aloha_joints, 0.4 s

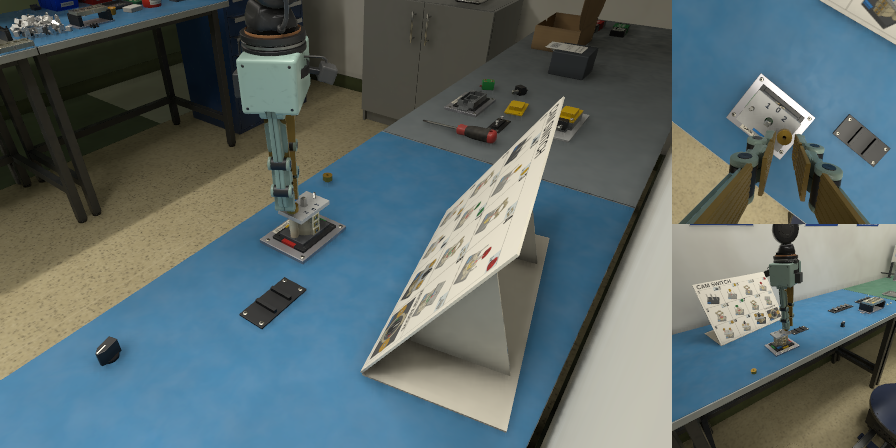R joints -31 34 99 0 47 29, 693 398 113, 0 0 -100, 3 -100 0, 25. Torso joints 46. Base. Camera 865 -277 553, -10 80 -59, 99 12 -1
[-0.539, 0.588, 1.735, 0.002, 0.814, 0.511, 0.14, 0.046, 0.000, 0.000, 0.000]

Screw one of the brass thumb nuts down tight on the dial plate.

[-0.533, 0.587, 1.738, 0.001, 0.812, -0.131, 0.14, 0.046, 0.000, 0.000, 0.000]
